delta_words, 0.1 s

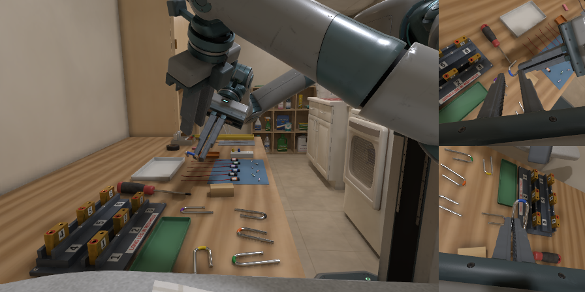R -49 162 645, -39 70 -60, -91 -37 16, 5. L -55 76 559, -23 76 60, 62 -37 69, 26. Camera 285, 0 22 98, 100 2 0

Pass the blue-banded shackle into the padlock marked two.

R left 12 up 15 away 38 tipnear 7 ccw 1 tipleft 7 close 5 L left 15 down 1 away 48 tipaway 3 cw 4 tipright 7
